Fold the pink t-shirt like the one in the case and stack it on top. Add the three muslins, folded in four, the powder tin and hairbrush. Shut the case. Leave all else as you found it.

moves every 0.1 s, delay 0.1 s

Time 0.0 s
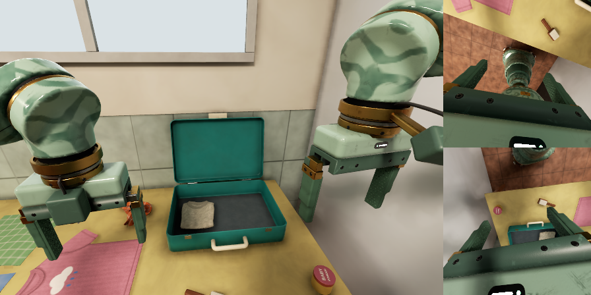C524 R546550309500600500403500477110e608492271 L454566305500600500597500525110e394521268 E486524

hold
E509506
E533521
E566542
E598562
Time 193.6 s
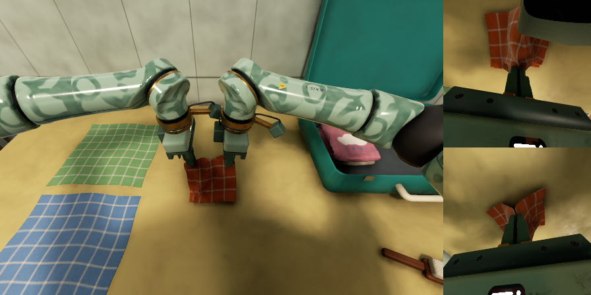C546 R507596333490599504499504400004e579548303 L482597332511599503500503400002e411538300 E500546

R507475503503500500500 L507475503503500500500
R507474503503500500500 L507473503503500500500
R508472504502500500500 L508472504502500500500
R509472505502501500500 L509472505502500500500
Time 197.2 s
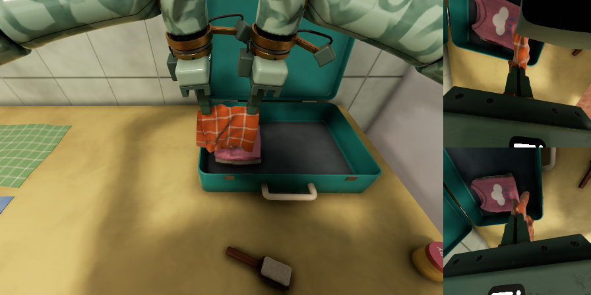C546 R518561339490598514498514401004e586525300 L493562339510599513500513401002e423517301 E500546

R500500500 B500446499
B500450499
B500454500
B500461500
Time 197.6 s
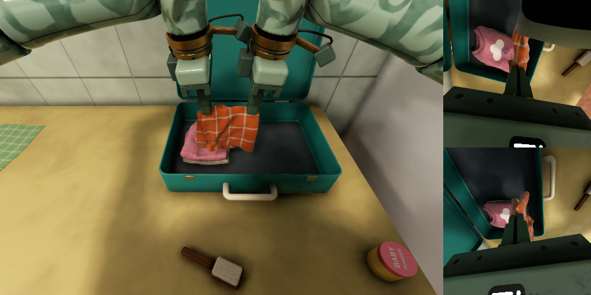C546 R518561339490598514498514401004e584525300 L493562339510599513500513401002e420517301 E500546

B500467499
B500473500
B500480500
B500487500
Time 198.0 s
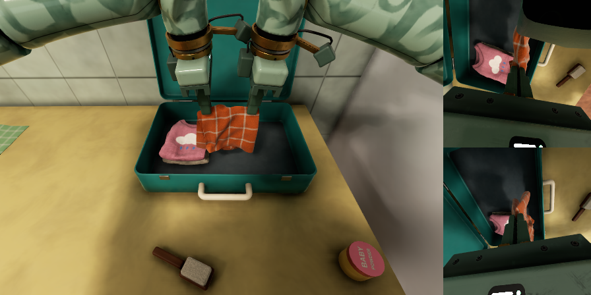C546 R518561339490598514498514401004e586525300 L493562339510599513500513401002e423517301 E500546

B500495500
hold
hold
hold
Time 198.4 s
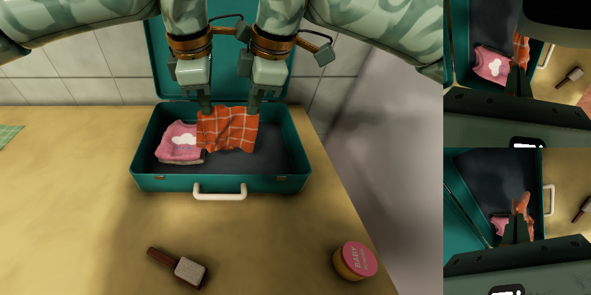C546 R518561339490599514498514401004e587525300 L493562339510599513500513401002e423517301 E500546

hold
hold
hold
hold
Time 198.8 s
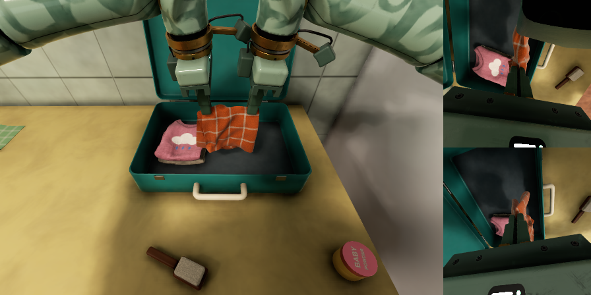C546 R518561339490598514498514401004e586525300 L493562339510599513500513401002e423517301 E500546

hold
R503499516502500500500 L504500516502500500500
R506500533504500500500 L507500532504499500500
R508501537505500500500 L508501536505499500500
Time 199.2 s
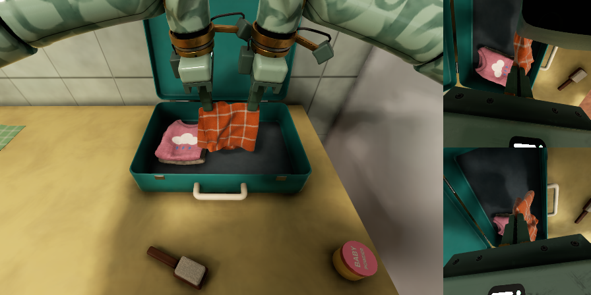C546 R520561346490598516498516401004e585525301 L495562346510598516501516401002e427517302 E500546

R507500536506500500500 L508500535506499500500
R505500533507501500500 L506500533506499500500
R505501531506501500500 L505501531506499499500
R503502530506500500500 L504502530507499499500
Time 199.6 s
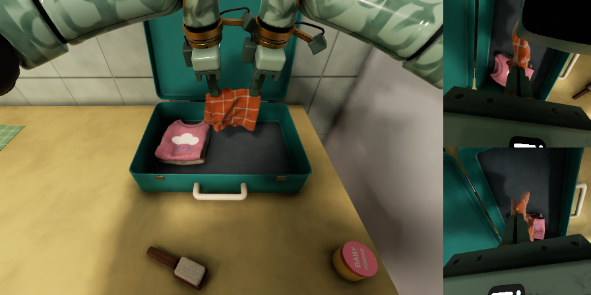C546 R522562361490597524497524403004e581525302 L497563361510597523502523403002e436519303 E500546

R501503529506500500500 L502503528507499500500
R500507527507500500500 L501507527506499500500
R500512527507501500500 L501511527506499500500
R499516526507501500500 L500516527507499500500
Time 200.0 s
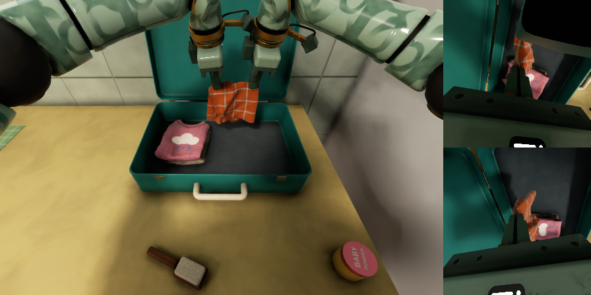C546 R523565373491594532497532405004e575528303 L498566373509595531504531405002e443522304 E500546

R499518525507501500500 L500519525507499500500
R499519521506500501500 L500519521507500500500
R500519517506500501500 L500519518506500500500
R499518512506501500500 L501518513505499499500
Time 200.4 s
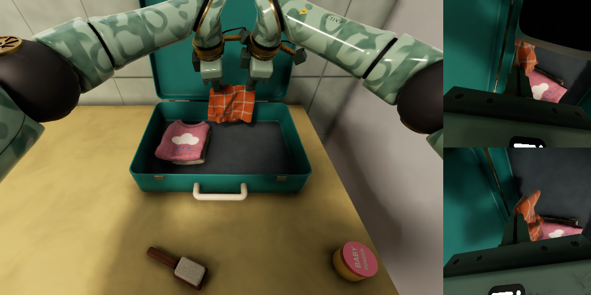C546 R523574383490591540496540408003e572534304 L498575383509591539504539408002e447529305 E500546

R500516508505501500500 L501516508505499499500
R500515504 L500514504
R500513502 L500514502
R500513501 L500512501
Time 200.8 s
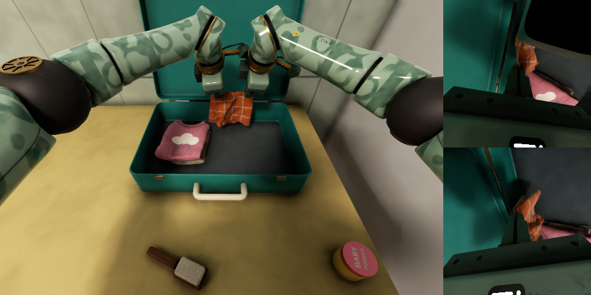C546 R523581386491589544496544410003e572539305 L498582385510590543505543410002e447534305 E500546

R500512500 L500511500
R500510498500500500500 L500510498499500500500
R500508495499500500500 L500509495
R500508489497500500500 L500508490498500500500
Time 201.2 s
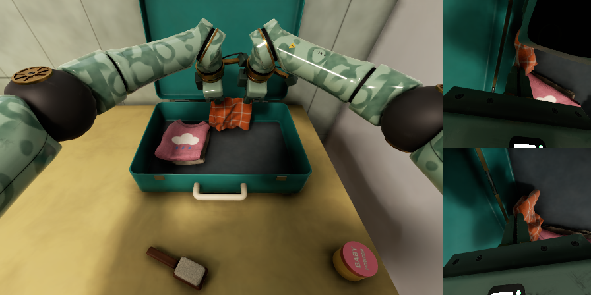C546 R523586385491590543495543410003e572542304 L498587385510590542505542409002e447536305 E500546

R500508484497499500500 L499507485497500500500
R500507483497499500500 L500507483497501500500
R500508483496500500500 L500508482496501500500
R500508483496500500500 L500508483496500500500
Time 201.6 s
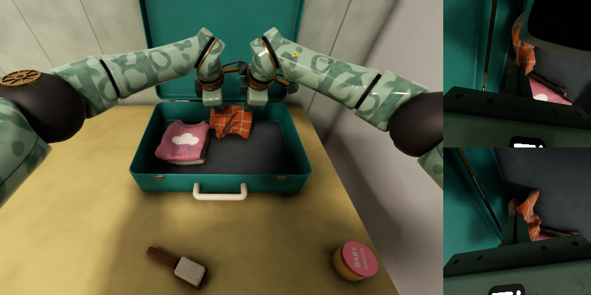C546 R523590378491592538496538408003e576544304 L498591378510592538504537407002e442537306 E500546

R501508483496500500500 L500508484496500500500
R500508482495499500500 L500508483495501500500
R500508483495499500500 L499508483495501500500
R500509483495500500500 L499509483496500500500
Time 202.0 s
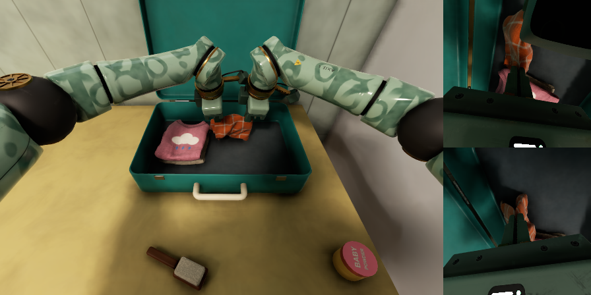C546 R523594371490594532497532405003e580545303 L498595371510594531503531405002e438538306 E500546

R500510483496500500500 L500509483496500501500
R500510484496499500500 L500510483495501501500
R501510484496499500500 L500510484495501500500
R500511484496500500500 L500511484496500500500
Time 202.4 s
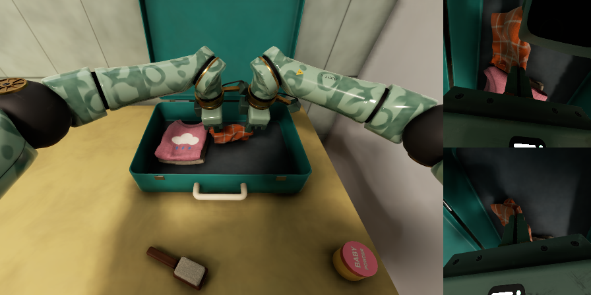C546 R523598365490596527498527404003e582547302 L498599364510596526503526403002e436540306 E500546

R500512484495500500500 L500512484496500500500
R500512485495499500500 L500512485496501500500
R500512485496499500500 L500512485495501500500
R500511486496500500500 L500511486495500500500
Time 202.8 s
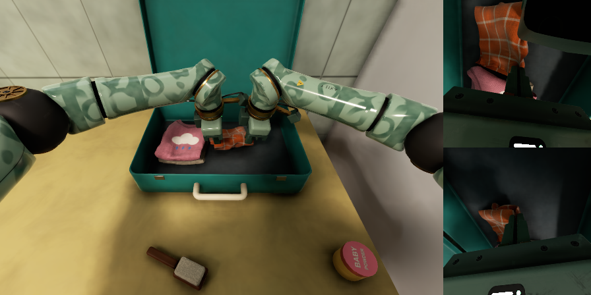C546 R523604357490598520498520402003e585550301 L498605357510598519502519402002e434543305 E500546

R500511487496500500500 L500510487496500500500
R500510489496500500500 L500510489497500500500
R500509490496500500500 L500509490497500500500
R500508491497499500500 L500508491497501500500
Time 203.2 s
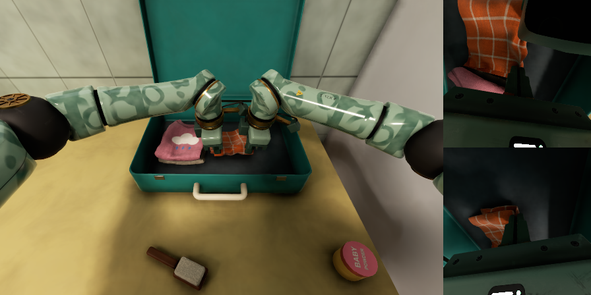C546 R523609352490599514498514401003e585553300 L498610352510599514502513401002e433545305 E500546

R500508492497499500500 L500508492497501500500
R500508493497500500500 L500508493497500500500
R500507494497500500500 L500507494497500500500
R500504496 L500504496
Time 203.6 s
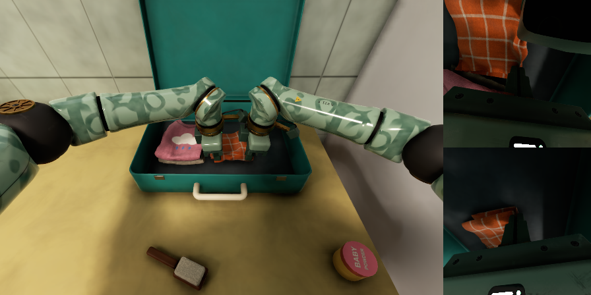C546 R523613349490599509499509400003e585554300 L498614349510599509501509400002e433548305 E500546

L500501498499500500500
hold
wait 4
L500498499
hold
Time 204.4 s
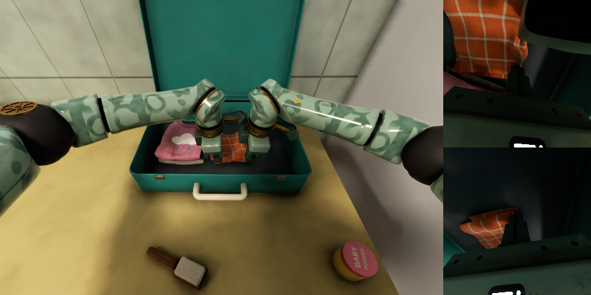C546 R523613349490599509499509400003e585555300 L498614349510599508501508400002e433548305 E500546

hold
hold
R500499496500500500510 L500500497500500500511
R500499493500500500523 L500499494500500500524
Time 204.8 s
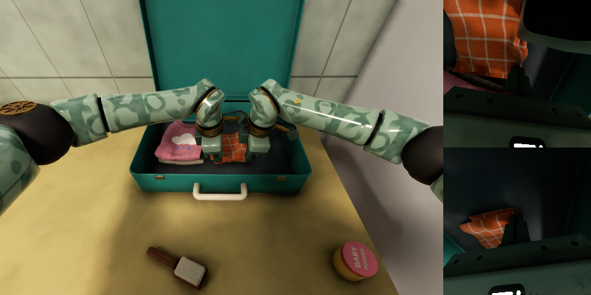C546 R523613349490599509499509400003e585555300 L498614348510599508501508400002e433548305 E500546

R501499493 L500498493
R500498494500500500508 L500498494500500500508
R500497496 L500498496
R500496497499500500500 L500496497
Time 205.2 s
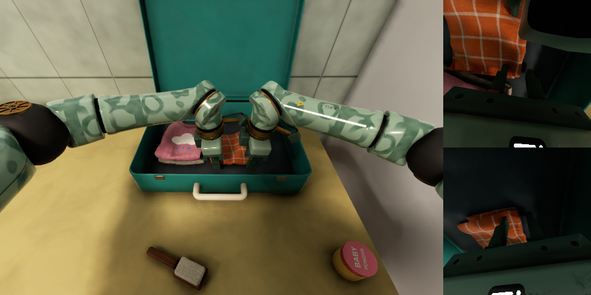C546 R523613346490599509499509400035e587555299 L498614346510599508501508400034e431547305 E500546

R500491498 L499490498499500500500
R501484499498500500503 L499484499498501500500
R502479499 L499480498
R502477499499499500500 L498477498499500500504
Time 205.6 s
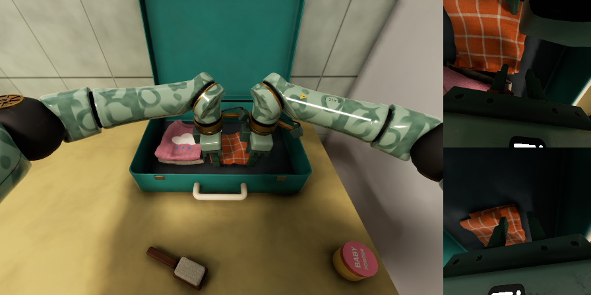C546 R523607346490599507499507400038e587552300 L497608345510599507501506400034e431545305 E500546

R503476498499498499500 L497476498498502500500
R504475498498496498500 L495475498498504501500
R505474495498492497500 L492473496499508503500
R508471492499489496500 L488470494499511504500
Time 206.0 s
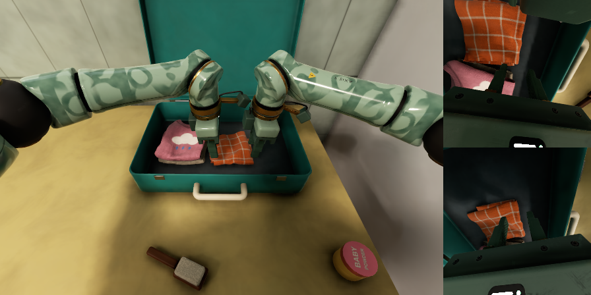C546 R525597345491600504505505400038e588546300 L496598345509599504496504400038e430539305 E500546

R510470489499488496500 L484469491499512504500
R511470488499488496503 L482468490499512504500
R511473486498488496500 L481471490498512504500
R511477485498488496500 L481476489498512504500
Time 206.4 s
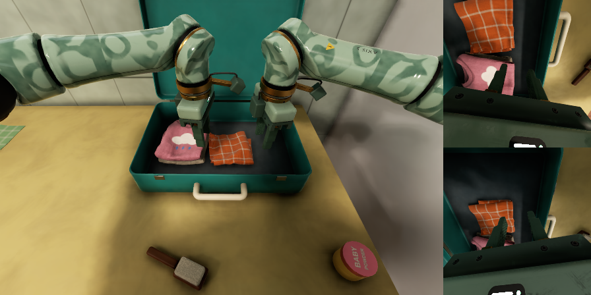C546 R530582340497600502525502403041e592533299 L488582341503600501475502403038e424526303 E500546

R510482485499487497500 L482483488499513504500
R510487485499486498500 L483488489500515503500
R510491484499484499500 L485491488500516501500
R509493483500483499500 L485492487500516500500
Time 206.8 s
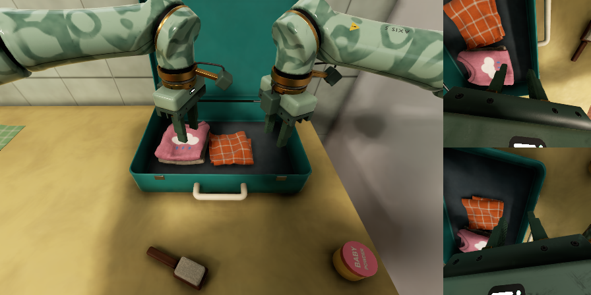C546 R534576333500600500546500411041e596528297 L480576336500600500454500411038e417520300 E500546

R508493481500483500500 L485493486500517500500
R508493480500483500500 L485494485500517501500
R509495480500483500500 L485495484499517501500
R509496479499484500500 L485496484499517500500
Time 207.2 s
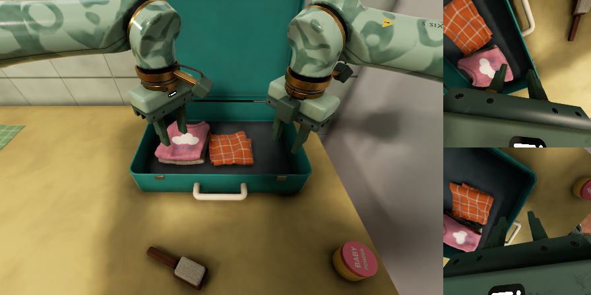C546 R537574325500600501566501425041e601526294 L474574330499600500435500424038e411518297 E500546

R508497477499483500500 L486497483500517500500
R508498478500484500500 L487498484500515501500
R505499486500491500500 L492498490500509501500
L498499497500503500500
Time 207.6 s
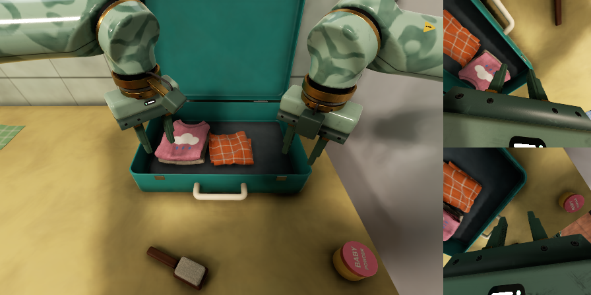C546 R541573316500600501582501443041e608525289 L468573323499600500418500442038e403517293 E500546

hold
R500499500
L500499499
B500503500
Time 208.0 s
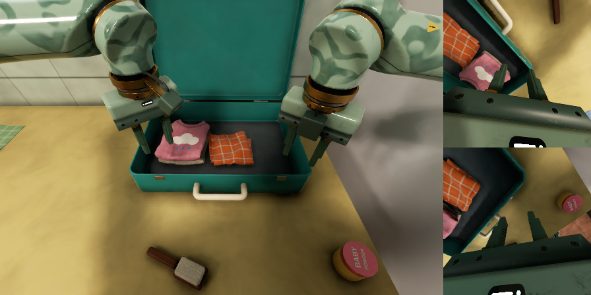C546 R541573316500600501582501443041e608525289 L468573323499600500418500443038e403517293 E500546

B500508500
B500514500
B500521500
B500527499
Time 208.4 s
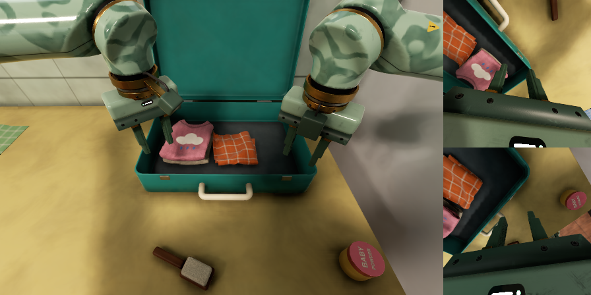C546 R541573316500600501582501443041e607525289 L468573323499600500418499443038e403517293 E500546

B500532499
B500537500
B500542500
B500547500
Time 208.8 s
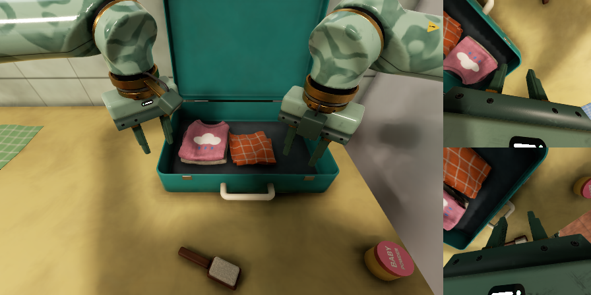C546 R541573316500600501582501443041e610525289 L468573323499600500418499443038e405517293 E500546

B500551500
B500554499
B500558499
B500561499
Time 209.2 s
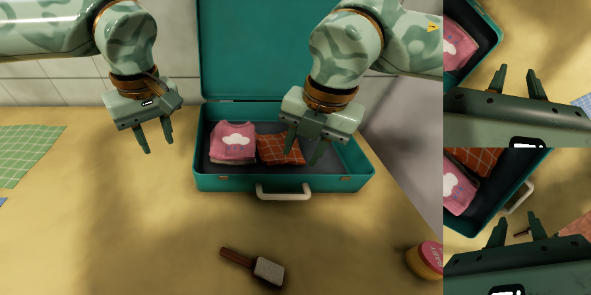C546 R541573316500600501582501443041e607525289 L468573323499600500418499443038e403517293 E500546

B500563500
B500564500
B500565499
B500566499
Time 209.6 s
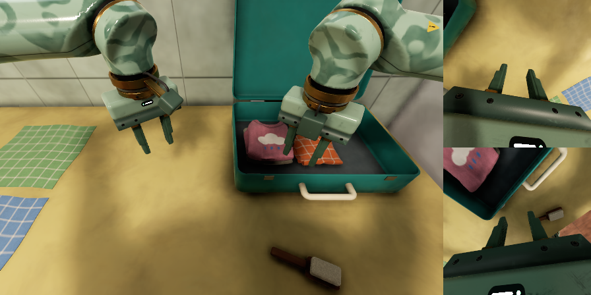C546 R541573316500600501582501443041e608525289 L468573323499600500418500443038e403517293 E500546

B500567499
B500565500
B500564500
B500562499
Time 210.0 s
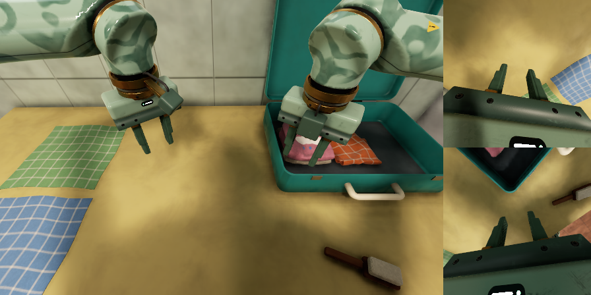C546 R541573316500600501582501443041e611525289 L468573323499600500418500443038e407517293 E500546

B500561499
B500558500
B500554500
B500550499
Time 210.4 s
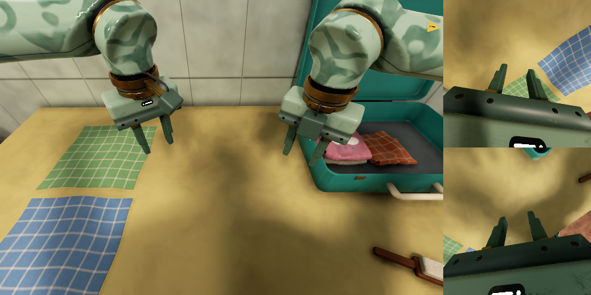C546 R541573316500600501582500443041e608525289 L468573323500600500418500443038e404517293 E500546

B500546499
B500541500
B500537500
B500532500
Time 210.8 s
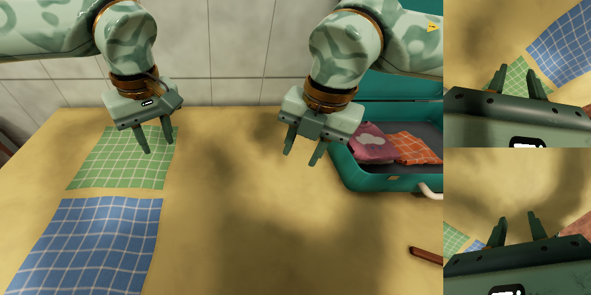C546 R541573316500600501582501443041e608525289 L468573323500600500418500443038e403517293 E500546

B500526500
B500520500
B500514500
B500508500
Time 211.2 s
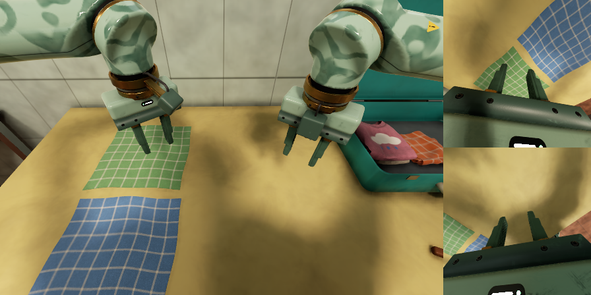C546 R541573316500600501582500443041e608525289 L468573323500600500418500443038e404517293 E500546

hold
hold
hold
E513507
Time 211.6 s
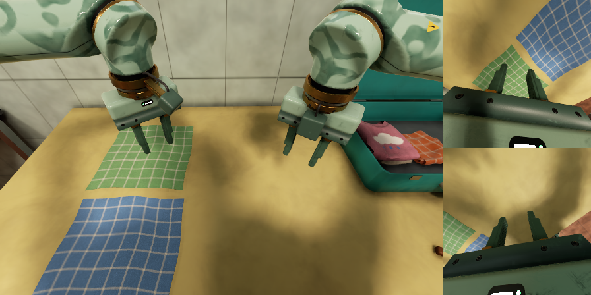C546 R541573316500600501582501443041e608525289 L468573323499600500418500443038e403517293 E500546

E536521
E556534
E558535
E540524
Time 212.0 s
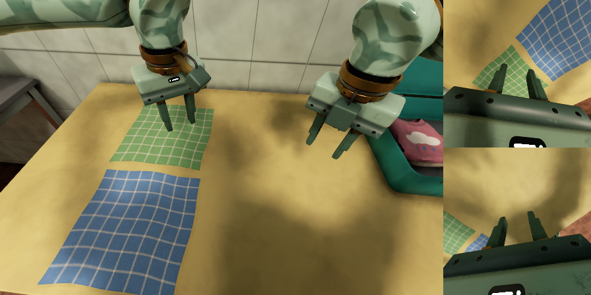C553 R556571309500600501570501428041e617523270 L486571329499600500409500459038e417515311 E511553

hold
hold
hold
hold
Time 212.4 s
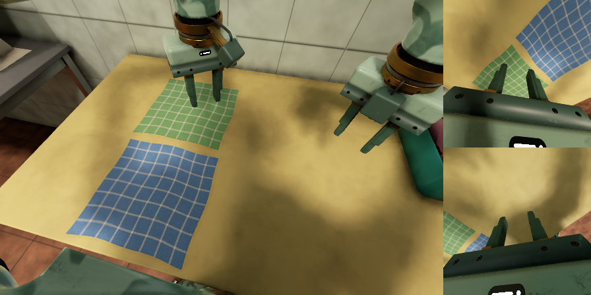C555 R561570305500600501564501424041e619522262 L493570331499600500406500465038e422514318 E515555

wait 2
R491500499500492500500 L488501497500496500500
R482500499500485500500 L476503495500493500500
R478500499500483500500 L472504495500492500500
R479501498500482500500 L474504494500492500500
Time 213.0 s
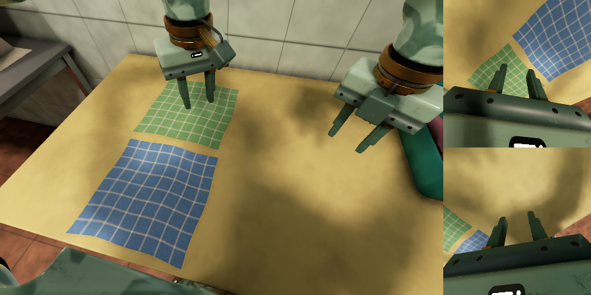C555 R556570305500600501575500434041e616521266 L486571330500600500409500459038e414515316 E515555

R480503498500482500500 L475504494500492500500
R480503498500483500500 L475505494500492500500
R479503497500483500500 L475506494500491500500
R479504497500482501500 L476506494500491501500
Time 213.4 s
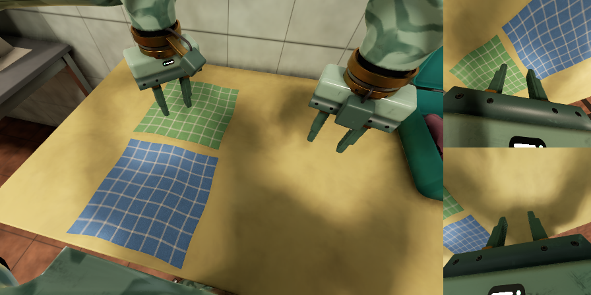C555 R548572305500600501589500454041e611521270 L476573327500600501414500449038e406517312 E515555

R480505497500482501500 L477506494499492501500
R480505497500483500500 L478506494500492500500
R479505497500483500500 L478506493500492500500
R479506497500483500500 L478507493500492500500
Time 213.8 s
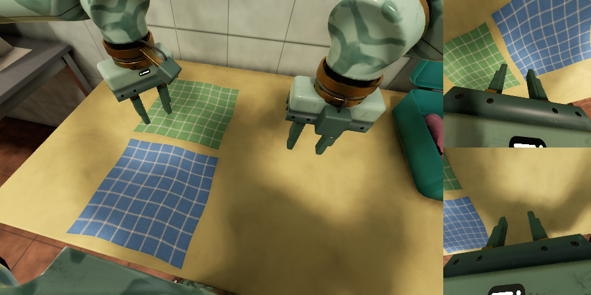C555 R539574304500600500598500480041e605521275 L466576325500600500422500438038e396521307 E515555

R480506497500483501500 L480507493500492501500
R480506496500483501500 L481507493500492501500
R480506496500482500500 L481508493500491500500
R479507496500482500500 L481509493500492500500
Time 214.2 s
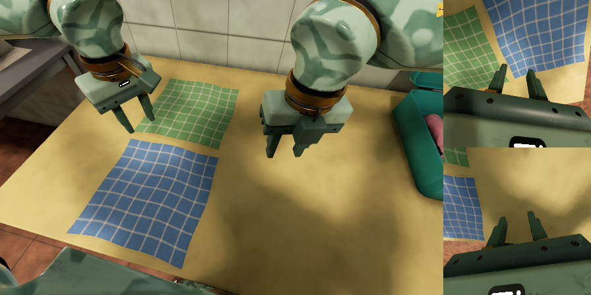C555 R530577302499600500600501507041e599521280 L457580322499600500430500429038e388524301 E515555

R478507496500483501500 L482509493499492500500
R479507495500483501500 L484508493500492500500
R480508495501482500500 L484508493500492500500
R480508495501483500500 L484509492500492500500
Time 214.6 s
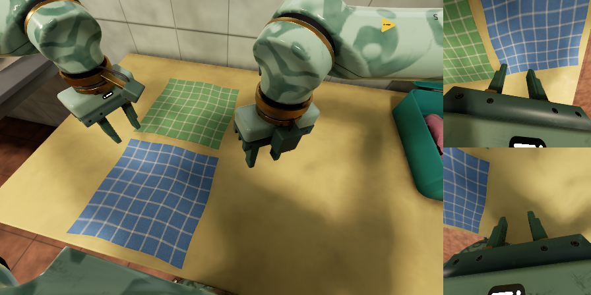C555 R519581301499600500593501537041e589522285 L448584318500600500441500419038e380529292 E515555

R479508496500483501500 L485509492500492501500
R479509495500482500500 L486510492500493501500
R480511495500483500500 L487511493500493500500
R479512494500483501500 L486511493500493500500
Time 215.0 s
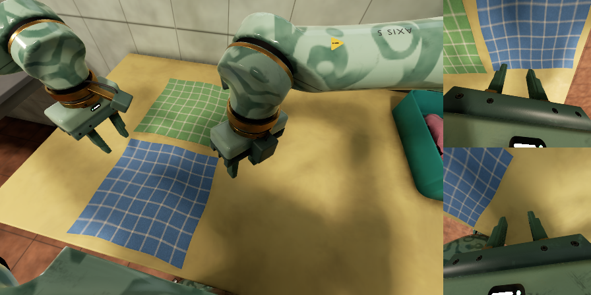C555 R511584299500600500581500558041e582523288 L442588316499600500450500414038e376531287 E515555

R479513494500482501500 L487512492500493500500
R479515494500482500500 L488512492500493500500
R480516493500483500500 L488513492500493500500
R479516493500483501500 L488514492500493500500
